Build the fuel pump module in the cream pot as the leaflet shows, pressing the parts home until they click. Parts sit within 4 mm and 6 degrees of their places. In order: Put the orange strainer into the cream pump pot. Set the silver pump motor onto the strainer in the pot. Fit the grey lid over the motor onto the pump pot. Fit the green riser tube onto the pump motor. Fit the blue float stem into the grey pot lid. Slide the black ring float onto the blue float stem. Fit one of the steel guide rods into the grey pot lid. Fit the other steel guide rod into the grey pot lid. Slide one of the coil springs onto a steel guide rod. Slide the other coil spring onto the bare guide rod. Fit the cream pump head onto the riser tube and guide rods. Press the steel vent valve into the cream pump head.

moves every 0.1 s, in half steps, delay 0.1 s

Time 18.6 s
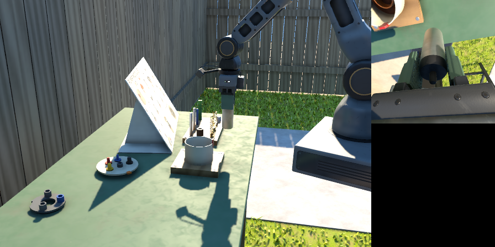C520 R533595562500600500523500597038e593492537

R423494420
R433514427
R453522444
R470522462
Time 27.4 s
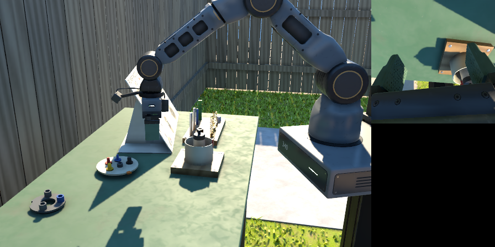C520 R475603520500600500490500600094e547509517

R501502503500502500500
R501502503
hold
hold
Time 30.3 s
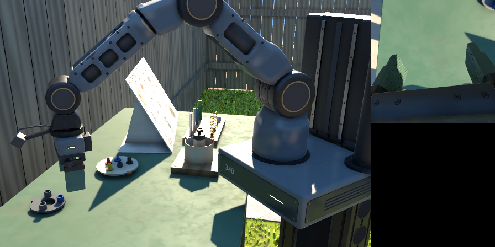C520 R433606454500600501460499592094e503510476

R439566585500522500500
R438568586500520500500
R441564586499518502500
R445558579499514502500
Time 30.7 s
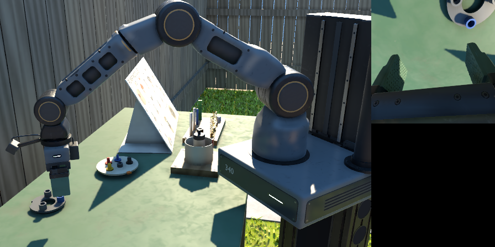C520 R421618470501600500473500596094e492522483

R459544561502510501500
R471532541
R485516519
R496506507499500502500
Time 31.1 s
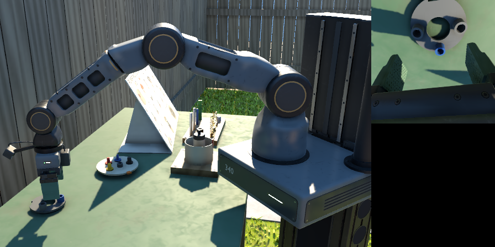C520 R412627483500600500481500598094e486535488

hold
hold
hold
R501502503
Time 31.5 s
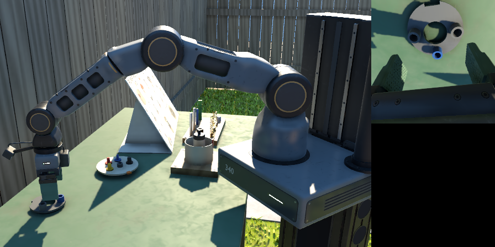C520 R412628483500600500481500598094e485536489

R501502506
R502502508
hold
hold
hold
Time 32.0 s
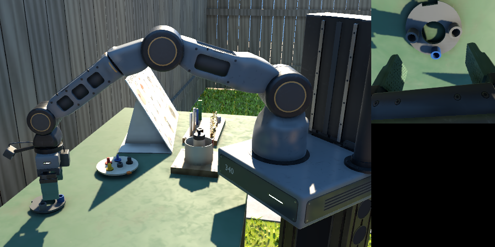C520 R412628484500600500481500598094e485536489

R485510502500504500500
R471520501500508500500
R470532502500510500500
R477536502500508500500
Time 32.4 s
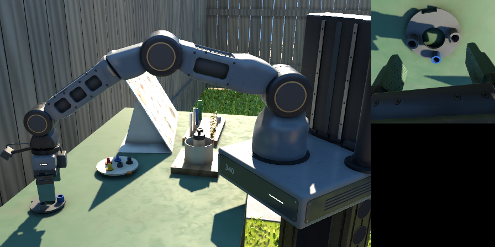C520 R409630484500600500484500599094e484540489

R486536503
R494534501
R499522502
R502508501
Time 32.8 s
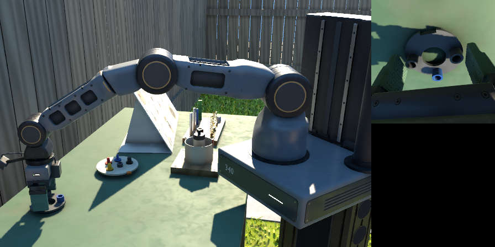C520 R405637484500600500487500599094e482550489

hold
R502502501500500500460
R501502503500500500460
R501502503500500500460
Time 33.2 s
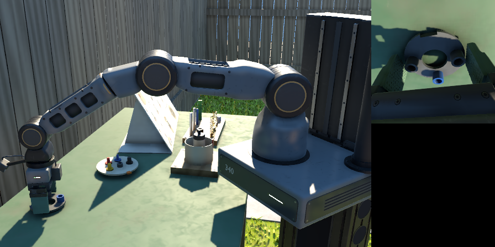C520 R405637483500600500487500599094e482550489

hold
R501502503500500500460
R501502503498500499490
R502502504498500499490
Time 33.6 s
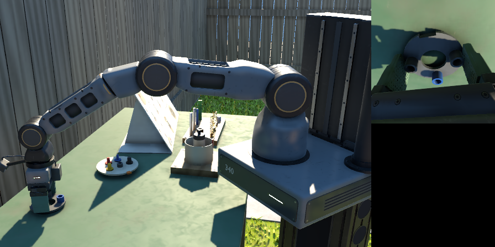C520 R405637483500600500487500599084e482550489

R502502504500500500490
hold
hold
hold
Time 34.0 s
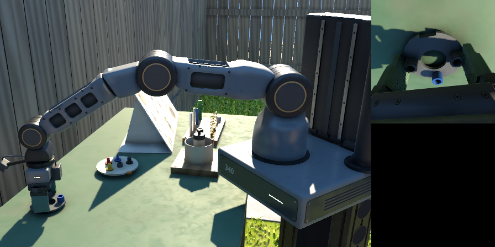C520 R405637484500600500487500599084e482550489

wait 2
R505482503500504500500
R510462506498512499500
R525440516497534501500
R544434528498554499500
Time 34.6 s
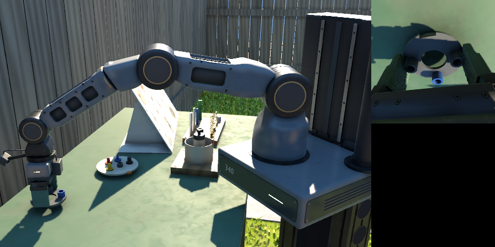C520 R407632484500600500493500600084e482546489

R558428539500568500500
R566430545500576500500
R571434548498580499500
R577438551498580499500
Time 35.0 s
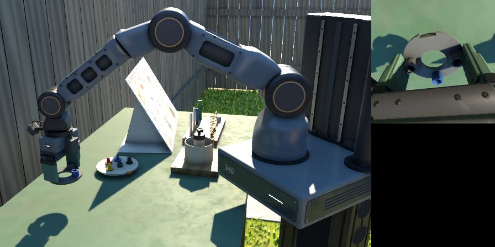C520 R419618491499600500542500591084e490526492

R579442555498580499500
R581446559498580499500
R585450561498580499500
R588454563499580497500
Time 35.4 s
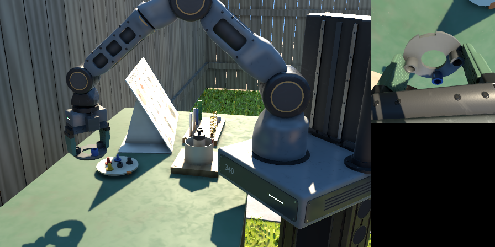C520 R435606502499600500585501553084e502508497

R590458564499580497500
R593462566500580500500
R594468569500580500500
R596472568500580500500
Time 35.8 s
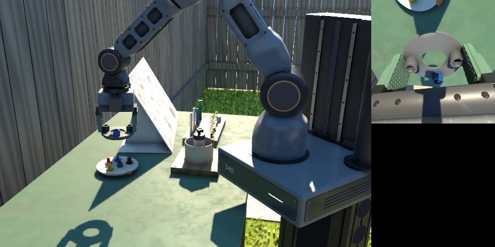C520 R454597515499600500600501499084e517497501

R600478571499580497500
R602484570499580497500
R604490568501580498500
R604496571501578498500
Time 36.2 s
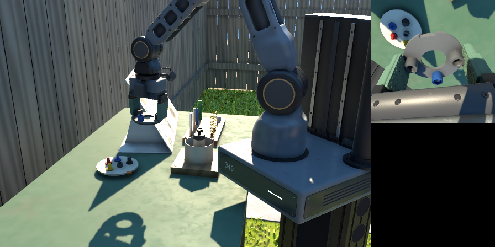C520 R475592530499600499583500445084e532490503

R608506580501580498500
R607516582500580500500
R604526578500580500500
R597532571501578498500
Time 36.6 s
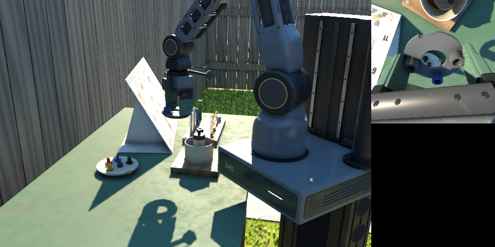C520 R496594545499600500541500409084e543487504

R585542564501574498500
R571546552501568498500
R550540537501554498500
R531530522500536500500
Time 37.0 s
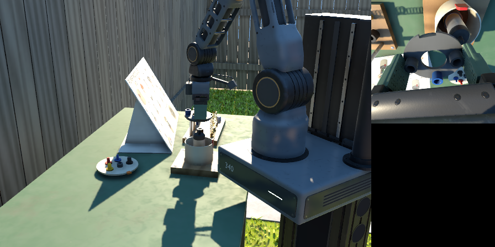C520 R513601557500600500491500400084e545488511

R514518511500518500500
hold
hold
hold
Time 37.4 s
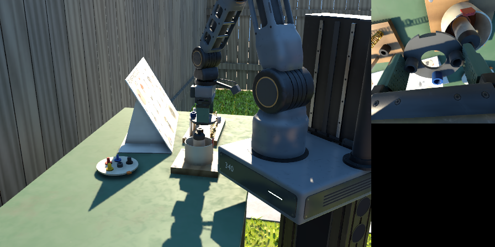C520 R515604559500600500479500402084e544489514

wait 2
R499504497
hold
R500502500
hold
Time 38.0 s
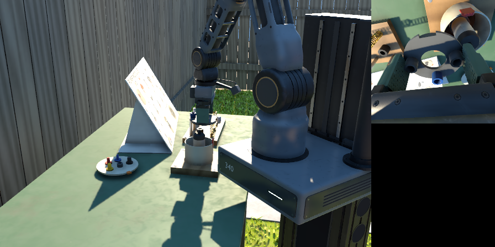C520 R515604558500600500479500402084e544489514

hold
R493504477
R488504452
R484504433
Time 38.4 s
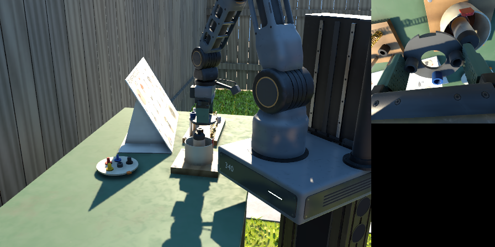C520 R515604557500600500479500402084e544488513

R483506430
R487518449
R493530474
R496534491
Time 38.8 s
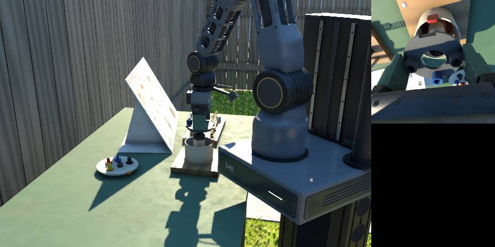C520 R512606544500600501479501402084e544487508

R498528499
R500518500
hold
hold
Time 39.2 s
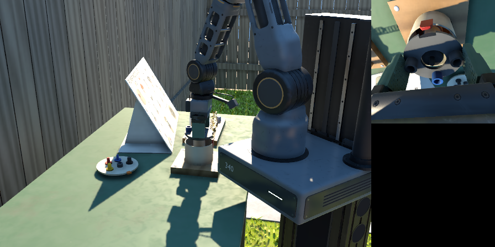C520 R512611542500600500479500402084e541489511

hold
R500504500
R499508502
R499512502
R499514502
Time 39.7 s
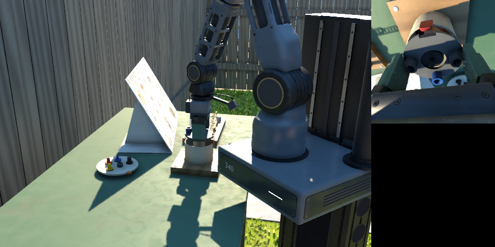C520 R511612543500600501479501402084e540489511

R502514501
R500514500
R500514500
R500514500
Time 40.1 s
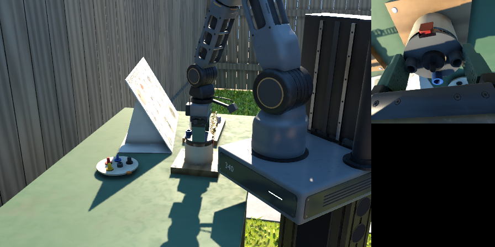C520 R511614543500600501479501402084e539490513

R500514500
R500514500
R500514500
R500512500
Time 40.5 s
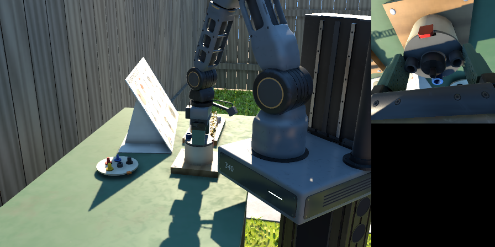C520 R512617543500600501479501402084e537491515

R500512500
R500516500
R500522500
R500524500
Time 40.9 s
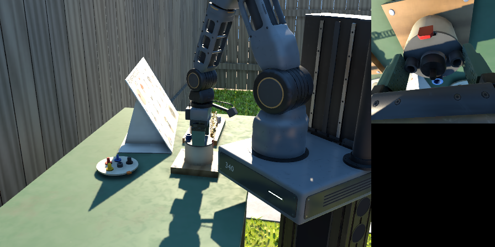C520 R512617543500600500479500402084e536491516

R500526500
hold
hold
R499514497
R500504496500500500510
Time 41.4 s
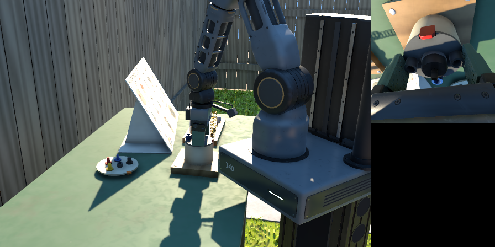C520 R511618543500600501479501402084e536492517

R500502496
hold
hold
hold
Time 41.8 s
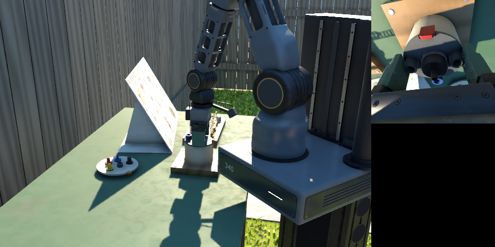C520 R511618542500600501479500402087e536492516

R501502503
R501498503
R501478503
R499454502
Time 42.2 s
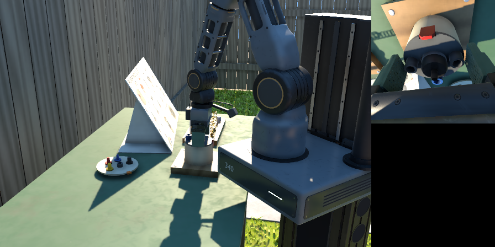C520 R512617543500600501479501402094e536491516

R501438506498498499500
R501434517498492499460
R503442552498476499460
R505454586500460500460
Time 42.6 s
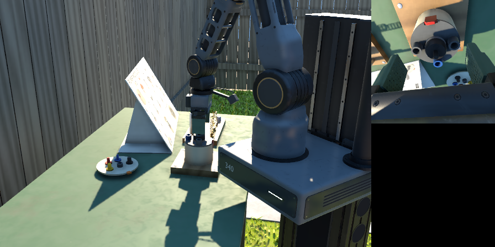C520 R512606544500600500482500402094e544487508

R506468613501444498500
R507480627501434498460
R507492635501426498460
R505498638501422498500
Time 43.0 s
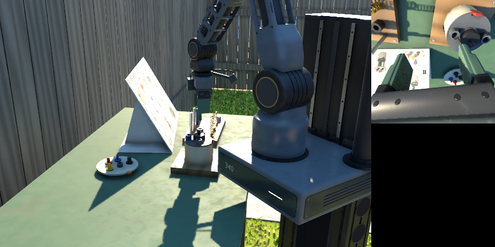C520 R513597565500600500518500402069e545489514

R503506637501422498500
R503510637501422498500
R504518635503428499500
R502526634503434499500
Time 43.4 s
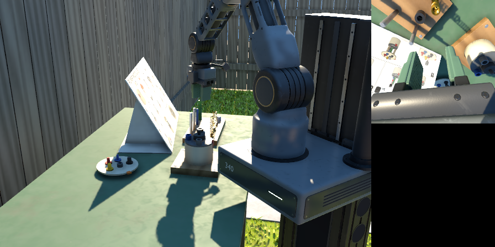C520 R513597593501600499567499426038e541497531

R502532634500444500500
R501534633500454500500
R505536626503462499500
R504534614503468499500
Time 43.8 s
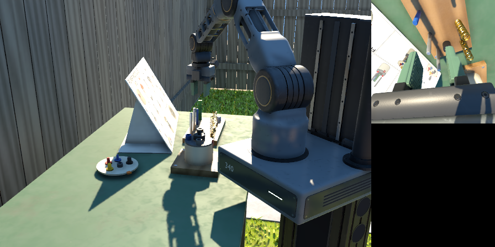C520 R514602621500600499591499459038e539514550

R502528587503476499500
R500522559502484501500
R500514531
hold
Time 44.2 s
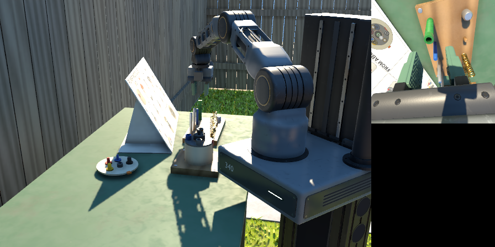C520 R515607639500600500597500476038e538533561

hold
hold
R499502502
R501506503
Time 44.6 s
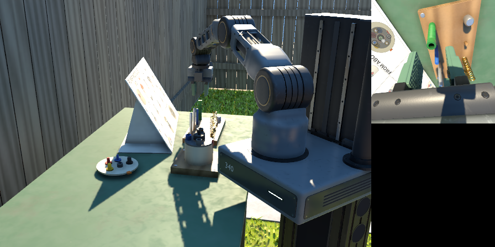C520 R515608640500600500597500477038e538535562

R501528506
R499550509
R497562508
R498554503
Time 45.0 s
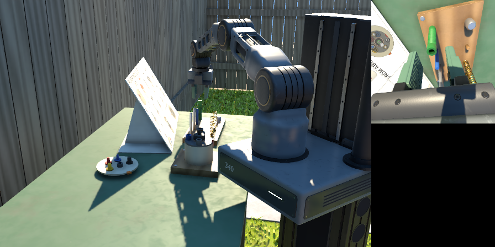C520 R515613641500600500597500477038e538539563

R500534500
hold
hold
R500502500500500500462
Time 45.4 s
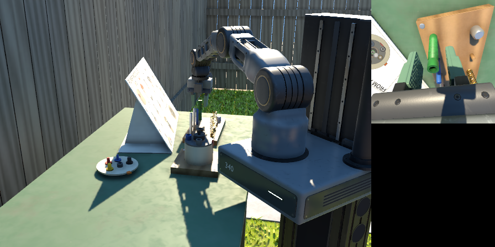C520 R515620642500600500597500477038e537544565

hold
hold
hold
hold
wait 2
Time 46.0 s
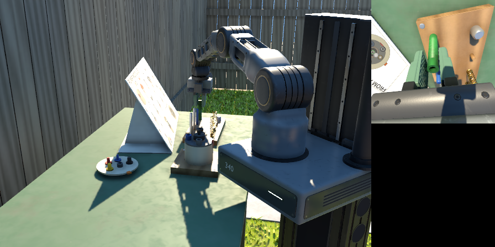C520 R515620642500600500597500477016e537544565

hold
hold
hold
R503482499500498500500
R508460495500494500500
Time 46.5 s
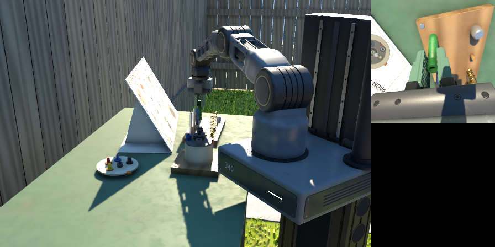C520 R515620642500600500597500477015e537544565

R521432482500484500500
R533416464499470497500
R534406439499456497500
R529412414498444499500
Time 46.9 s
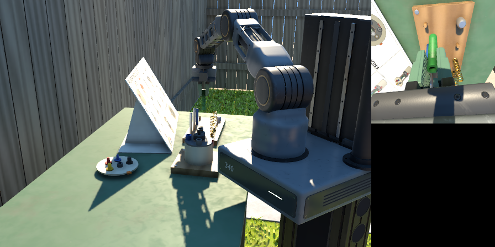C520 R519605637500600501600500492015e540530561

R517426392498438499500
R505440380498436499500
R492456371498436499500
R484470369498438499500
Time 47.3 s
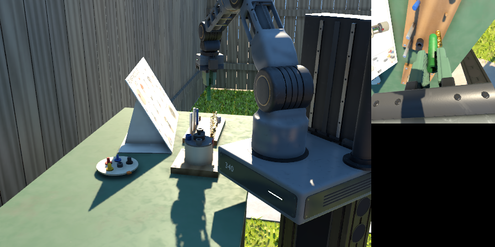C520 R522590614500600501594499535015e544506544

R481482367498440499500
R476490366498442499500
R472498366498444499500
R467504365498446499500
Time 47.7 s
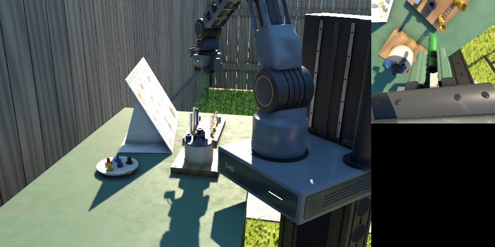C520 R518586587500600501571499570015e546492523

R466510367498446499500
R468516368497448501500
R473522374497452501500
R480526386497458501500
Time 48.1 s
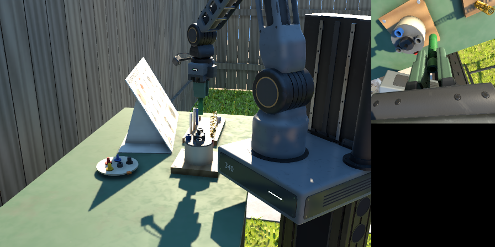C520 R512588560500600501541499591015e549486507

R489524413498468499500
R495518440500478500500
R498512470499488502500
R499506490
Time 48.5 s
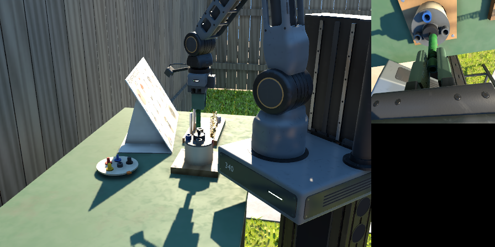C520 R510591543500600501521499598015e552485499

hold
hold
hold
R501506498
R504510498
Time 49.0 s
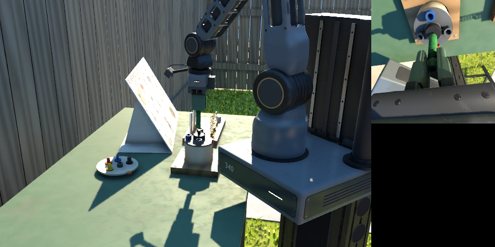C520 R510592543500600500521500598015e553485498

R504512498
R503514499
R500514500
R499514502
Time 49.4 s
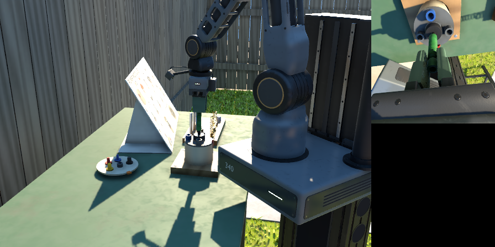C520 R510594542500600500521500598015e552485499

R499514502
R500516500
R500514500500500500500
R500514500
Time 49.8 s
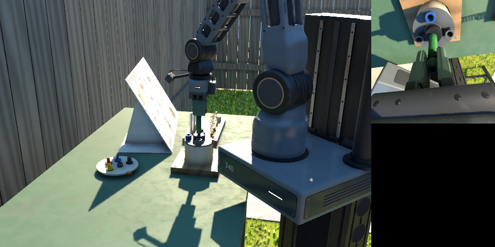C520 R510596542500600500521500598015e551485500

R500514500
R500516500
R500522500
R500526500
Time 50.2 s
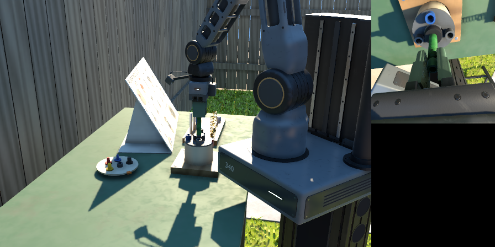C520 R510597542500600501521499598015e550485501

hold
hold
R500514500
R501504498498500499515
R501502498
